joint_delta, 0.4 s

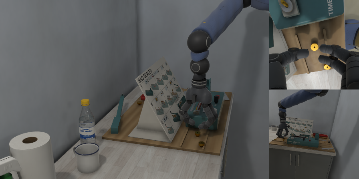R joints 97 28 -114 118 -69 -4 -1, 619 -76 61, 0 0 -100, -100 2 0, 23, tips 0 -24 158, 15 22 160, -15 22 160. Torso joints 829. Base. Camera 119 1112 657, 54 -78 -32, -83 -56 -3

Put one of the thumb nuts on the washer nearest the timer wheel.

R476498491489512470491501t500500500i500500500m500500500 B500500500
